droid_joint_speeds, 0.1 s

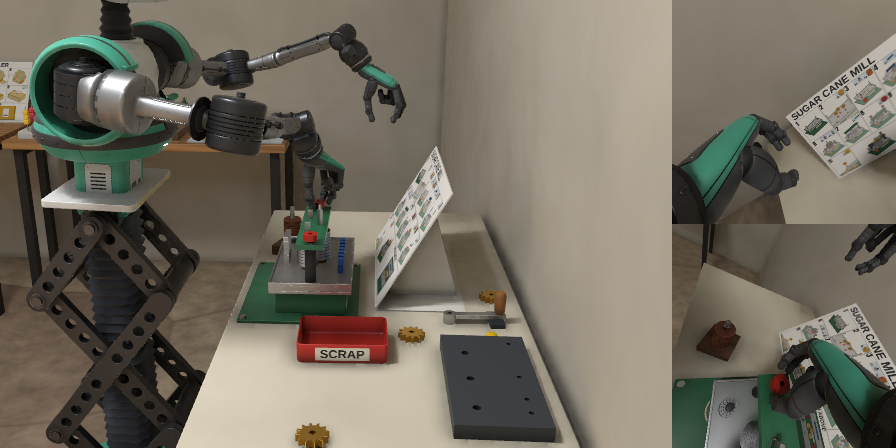R joints 85 19 -99 100 62 -48 33, 415 124 181, -1 -1 -100, 52 85 -1, 39, tips 15 20 124, 24 74 126, 6 74 125, -10 41 66, -21 39 60. L joints 66 64 -48 96 65 -75 24, 561 349 336, 0 0 -100, -100 1 0, 38, tips 16 -20 124, 24 -73 126, 6 -73 125, -10 -40 66, -22 -40 59. Torso joints 339. Base. Camera 538 -1520 692, -5 94 -33, 100 5 0

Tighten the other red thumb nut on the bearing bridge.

[-0.21, -0.11, 0.26, -0.56, 1.55, -0.12, -2.69, 0.59, 0.000, 0.000, 0.000, 0.000, 0.000, 0.000, 0.000, 0.000, 0.000, 0.000, 0.000, 0.000, 0.000, 0.000, 0.000, 0.00, 0.00, 0.00, 0.00, 0.00, 0.00, 0.00, 0.61, 0.000, 0.000, 0.000, 0.000, 0.000, 0.000, 0.000, 0.000, 0.000, 0.000, 0.000, 0.000, 0.000, 0.000, 0.000, 0.000, 0.000, 0.000, 0.00]
